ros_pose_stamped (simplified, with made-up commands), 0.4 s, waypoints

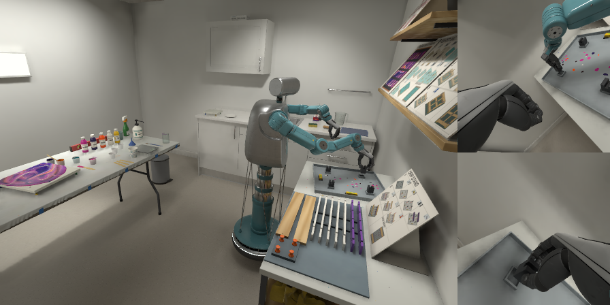R 661 -67 84, 0 0 -100, 99 -12 0, 25, tips 15 26 124, 21 66 125, 4 67 125. L 483 158 212, 0 0 -100, -95 32 0, 0, tips 14 -42 123, 21 -50 125, 4 -49 124. Base. Camera -5 -1707 738, -15 92 -36, 98 17 3
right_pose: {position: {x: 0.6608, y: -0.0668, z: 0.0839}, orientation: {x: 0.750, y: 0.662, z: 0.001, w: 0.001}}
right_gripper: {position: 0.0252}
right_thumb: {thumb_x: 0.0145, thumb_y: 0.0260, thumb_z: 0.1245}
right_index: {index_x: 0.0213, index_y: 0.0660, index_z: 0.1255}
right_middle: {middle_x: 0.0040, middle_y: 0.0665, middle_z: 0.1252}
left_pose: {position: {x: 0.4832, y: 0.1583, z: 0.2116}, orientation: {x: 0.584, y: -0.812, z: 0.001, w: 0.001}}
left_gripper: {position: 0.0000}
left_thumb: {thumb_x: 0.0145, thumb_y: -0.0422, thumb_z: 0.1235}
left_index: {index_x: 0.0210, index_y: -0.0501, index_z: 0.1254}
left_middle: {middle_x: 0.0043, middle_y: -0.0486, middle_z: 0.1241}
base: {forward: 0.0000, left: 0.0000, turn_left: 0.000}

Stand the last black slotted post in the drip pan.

right_pose: {position: {x: 0.6611, y: -0.0666, z: 0.0712}, orientation: {x: 0.750, y: 0.662, z: 0.001, w: 0.001}}
right_gripper: {position: 0.0104}
right_thumb: {thumb_x: 0.0152, thumb_y: 0.0390, thumb_z: 0.1215}
right_index: {index_x: 0.0209, index_y: 0.0575, index_z: 0.1233}
right_middle: {middle_x: 0.0041, middle_y: 0.0617, middle_z: 0.1235}
left_pose: {position: {x: 0.4832, y: 0.1584, z: 0.2118}, orientation: {x: 0.584, y: -0.812, z: 0.001, w: 0.001}}
left_thumb: {thumb_x: 0.0161, thumb_y: -0.0532, thumb_z: 0.1192}
left_index: {index_x: 0.0201, index_y: -0.0411, index_z: 0.1214}
left_middle: {middle_x: 0.0045, middle_y: -0.0461, middle_z: 0.1229}
base: {forward: 0.0000, left: 0.0001, turn_left: 0.000}
